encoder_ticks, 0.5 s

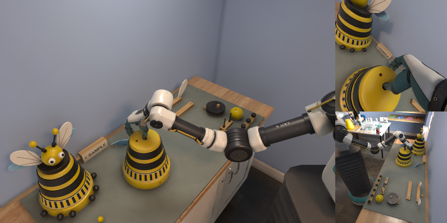R joints 50 7 70 -9 -84 21, 657 -334 213, 2 -1 -100, 90 -44 2, 44, tips 18 19 124, 24 78 126, 6 77 125, -10 41 58, -21 40 53. Torso joints 443. Base. Camera 523 390 928, 1 -77 -63, -100 -1 -1
2612,2128,2841,1944,1098,2282,44,18,19,124,24,78,126,6,77,125,-10,41,58,-21,40,53,443,0,0,2048

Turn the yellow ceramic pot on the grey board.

2541,2173,2960,1923,1004,2377,29,19,64,105,21,47,117,5,50,115,-11,43,56,-22,42,50,443,0,0,2048
